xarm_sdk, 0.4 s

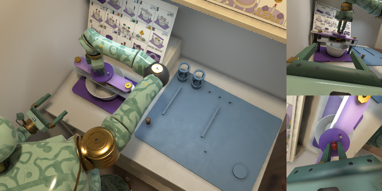R 475 -298 1021, 0 -1 -100, -99 12 0, 20. L 391 -64 979, 48 -88 4, -88 -48 -1, 110. Base. Camera -190 -333 2025, 43 -9 -90, -29 -96 -4
right.set_servo_cartesian([475.3, -298.5, 1021.3, -179.9, -0.5, -96.9])
right.set_gripper_position(158)
left.set_servo_cartesian([390.9, -64.1, 978.8, -10.8, -87.6, 129.5])
left.set_gripper_position(850)
base.move(0.0, 0.0, 0.0)

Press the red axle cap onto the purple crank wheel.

right.set_servo_cartesian([475.1, -297.9, 1024.8, -180.0, -0.5, -96.9])
right.set_gripper_position(266)
left.set_servo_cartesian([390.7, -63.8, 979.0, -11.0, -87.5, 129.7])
